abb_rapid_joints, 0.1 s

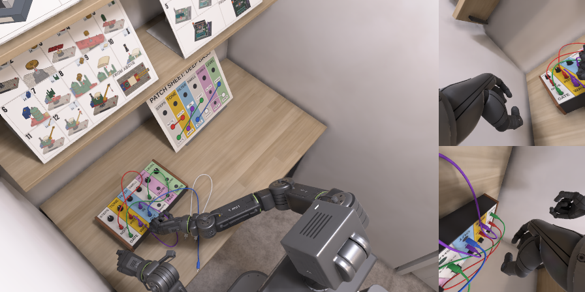R joints 35 16 -73 89 -35 -33 -4, 555 77 956, 96 -6 -26, 6 100 -1, 12, tips 14 22 91, 15 56 92, 5 36 63, -9 34 55, -18 33 50. L joints -2 9 -3 127 -11 -71 22, 495 244 1007, 33 9 -94, -91 -25 -34, 12, tips 14 -22 90, 14 -57 92, 5 -37 62, -8 -34 55, -18 -33 50. Torso joints 843. Base. Camera 154 285 2187, 30 -41 -86, -75 -66 6
T_ROB_R: MoveAbsJ [34.6,15.8,-72.9,88.8,-35.1,-32.8,-3.8], vmax, fine, tool0;
T_ROB_R: g_MoveTo 11.7;
T_ROB_R: Set_thumb [14.1,21.9,90.5];
T_ROB_R: Set_index [14.5,56.4,91.7];
T_ROB_R: Set_middle [5.3,36.1,62.6];
T_ROB_R: Set_ring [-8.5,33.8,55.3];
T_ROB_R: Set_little [-18.3,32.8,50.3];
T_ROB_L: MoveAbsJ [-1.6,8.7,-3.5,127.2,-11.3,-71.5,21.6], vmax, fine, tool0;
T_ROB_L: g_MoveTo 12.0;
T_ROB_L: Set_thumb [14.3,-22.1,90.3];
T_ROB_L: Set_index [14.2,-56.7,91.6];
T_ROB_L: Set_middle [5.4,-36.6,62.3];
T_ROB_L: Set_ring [-8.1,-33.8,55.3];
T_ROB_L: Set_little [-18.2,-32.9,50.3];
Set_torso [842.8];
Set_base [0.0,0.0,0.0];

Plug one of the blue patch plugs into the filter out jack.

T_ROB_R: MoveAbsJ [34.1,14.2,-71.7,82.9,-36.2,-28.6,-1.4], vmax, fine, tool0;
T_ROB_R: g_MoveTo 11.5;
T_ROB_R: Set_thumb [14.1,21.8,90.6];
T_ROB_R: Set_index [14.5,56.5,91.8];
T_ROB_R: Set_middle [5.3,36.2,61.9];
T_ROB_R: Set_ring [-8.6,33.9,55.9];
T_ROB_R: Set_little [-18.1,32.8,50.5];
T_ROB_L: MoveAbsJ [-1.6,8.7,-3.5,127.1,-11.3,-71.5,21.6], vmax, fine, tool0;
T_ROB_L: Set_thumb [13.5,-21.7,90.5];
T_ROB_L: Set_index [14.3,-57.0,91.7];
T_ROB_L: Set_middle [5.5,-36.6,62.1];
T_ROB_L: Set_ring [-8.1,-33.7,55.3];
T_ROB_L: Set_little [-18.0,-32.9,50.0];
Set_base [0.1,-0.1,0.0];
